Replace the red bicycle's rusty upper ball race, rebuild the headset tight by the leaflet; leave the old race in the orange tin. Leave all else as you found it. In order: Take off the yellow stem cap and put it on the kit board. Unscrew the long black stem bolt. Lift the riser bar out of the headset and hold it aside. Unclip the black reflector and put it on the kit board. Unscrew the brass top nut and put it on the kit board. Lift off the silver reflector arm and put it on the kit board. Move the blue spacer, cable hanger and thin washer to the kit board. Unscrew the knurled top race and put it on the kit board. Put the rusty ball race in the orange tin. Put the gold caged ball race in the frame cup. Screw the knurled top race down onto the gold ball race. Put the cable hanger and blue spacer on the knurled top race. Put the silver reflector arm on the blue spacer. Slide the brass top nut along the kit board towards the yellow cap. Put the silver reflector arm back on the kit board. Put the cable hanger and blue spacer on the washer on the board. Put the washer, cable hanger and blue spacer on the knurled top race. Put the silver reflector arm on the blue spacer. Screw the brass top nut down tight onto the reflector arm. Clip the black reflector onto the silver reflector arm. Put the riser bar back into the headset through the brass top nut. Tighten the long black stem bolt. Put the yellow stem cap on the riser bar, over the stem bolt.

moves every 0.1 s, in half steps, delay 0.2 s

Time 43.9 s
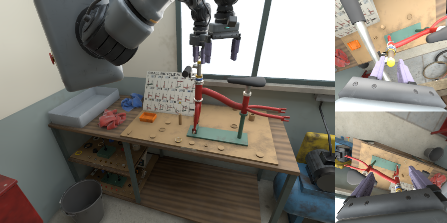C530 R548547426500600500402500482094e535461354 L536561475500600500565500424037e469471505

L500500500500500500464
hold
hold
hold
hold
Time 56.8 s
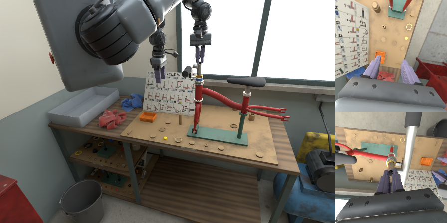C530 R536561475500600500401500487011e530471403 L485588493500600500467500406057e440486541

R500500500500396500500e478474503
R500500500500396500500
R500500500500396498500
R500500500500396498500
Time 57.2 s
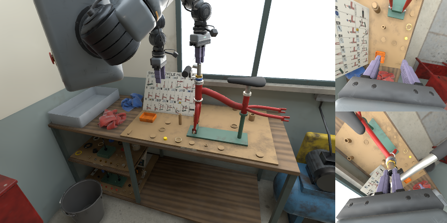C530 R536561475500600500439500421011e526465403 L485588493500600500467500406057e440486541

R500500500500398500500e472474507
R500500500500398500500e482482505
R500500500500396498500e496496502
R500500500500398498500e500500500
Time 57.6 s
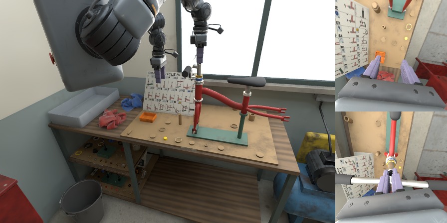C530 R536561475500600500513500401011e521461404 L485588493500600500467500406057e440486541

R500500500500398500500e498498500
R500500500500396500500e498498502
R500500500500396500500e498498500
R500500500500398500500e498500500
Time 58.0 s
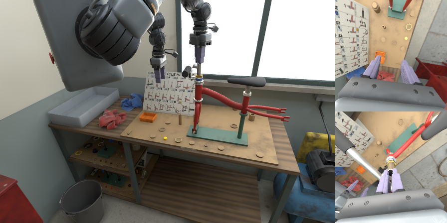C530 R536561475500600500579500439011e521460404 L485588493500600500467500406057e440486541

R500500500500398498500e500500500
R500500500500396498500e502502500
R500500500498396500500e500500500
R500500500498398500500e498500502
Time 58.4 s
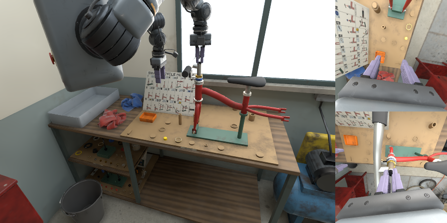C530 R536561475500600500599500512011e521460404 L485588493500600500467500406057e440486541

R500500500500398500500e498498500
R500500500500398500500e498496500
R500500500500396500500e498498500
R500500500500396500500e500502500
